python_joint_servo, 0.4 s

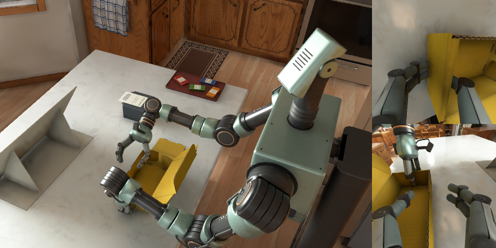R joints 36 -2 59 63 -92 5, 598 -5 1016, -2 91 -42, 100 1 -2, 65, tips 0 -48 146, 12 35 147, -12 33 147. L joints 21 -7 91 16 -110 99, 519 109 946, 0 -37 -93, 1 -93 37, 6, tips 0 7 144, 12 -16 145, -12 -15 145. Torso joints 814. Base. Camera 58 787 2073, 27 -69 -67, -91 -41 4
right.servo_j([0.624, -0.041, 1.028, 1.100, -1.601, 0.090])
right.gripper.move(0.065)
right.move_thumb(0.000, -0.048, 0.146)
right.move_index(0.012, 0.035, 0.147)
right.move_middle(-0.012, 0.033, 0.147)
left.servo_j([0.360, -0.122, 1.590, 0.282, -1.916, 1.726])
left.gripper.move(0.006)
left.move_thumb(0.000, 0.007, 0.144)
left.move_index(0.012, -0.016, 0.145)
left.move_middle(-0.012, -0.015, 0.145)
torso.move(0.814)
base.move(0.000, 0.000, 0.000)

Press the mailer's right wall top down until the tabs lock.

right.servo_j([0.650, -0.124, 0.988, 1.017, -1.565, 0.087])
right.gripper.move(0.042)
right.move_thumb(0.000, -0.030, 0.146)
right.move_index(0.012, 0.025, 0.147)
right.move_middle(-0.012, 0.026, 0.147)
left.servo_j([0.360, -0.120, 1.590, 0.287, -1.916, 1.727])
left.gripper.move(0.000)
left.move_thumb(0.000, -0.010, 0.135)
left.move_index(0.012, 0.000, 0.138)
left.move_middle(-0.012, 0.002, 0.138)
